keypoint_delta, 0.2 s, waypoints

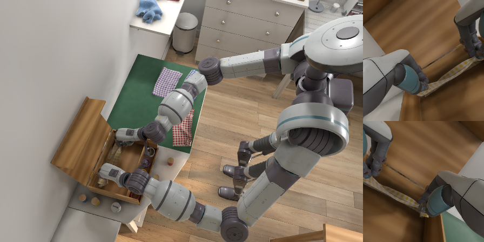R -213 1231 538, -32 95 5, -92 -32 20, 0, tips 21 46 154, 30 63 155, 6 59 154. L -257 1227 366, -31 94 11, 90 33 -28, 0, tips 21 -47 154, 30 -63 155, 6 -60 154. Base. Camera 1328, 8 87 49, 100 -9 0

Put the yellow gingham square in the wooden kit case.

R504507498512502497511504497t501511497i499493497m500499499 L504506498512504497512506497t501488496i500508497m500503499 B500500500
